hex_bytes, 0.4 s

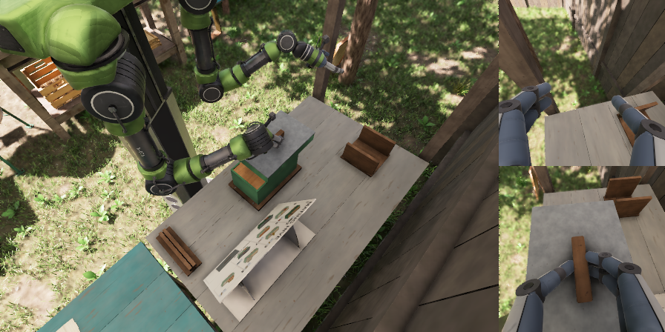R 42 842 658, 48 78 40, 69 -5 -73, 13, tips 0 -17 144, 12 13 146, -12 13 146. L 293 766 976, 73 57 38, 46 0 -89, 89, tips 0 54 146, 12 -53 147, -12 -53 147. Base. Camera 1090, -5 84 54, 100 6 0

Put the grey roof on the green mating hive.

67B7B077B800800800FFF8008008008008008008008008008008047FB800800800496800800800800800800800800800800800800
